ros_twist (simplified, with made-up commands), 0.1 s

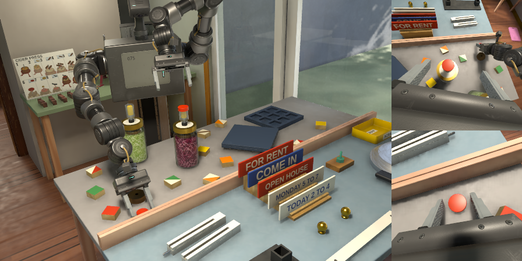R 842 -120 20, 64 21 -74, 31 -95 0, 58. L 529 66 324, 68 1 -74, 1 -100 0, 110. Base. Camera 1845 -126 737, -89 18 -41, 22 97 -6

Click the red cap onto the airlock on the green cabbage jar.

right_twist: {linear: {x: 0.003, y: 0.003, z: -0.005}, angular: {x: 0.02, y: 0.00, z: 0.00}}
right_gripper: {position: 0.030}
left_twist: {linear: {x: 0.000, y: 0.000, z: 0.000}, angular: {x: 0.00, y: 0.00, z: 0.00}}
left_gripper: {position: 0.110}
cmd_vel: {linear: {x: 0.000, y: 0.000}, angular: {z: 0.00}}
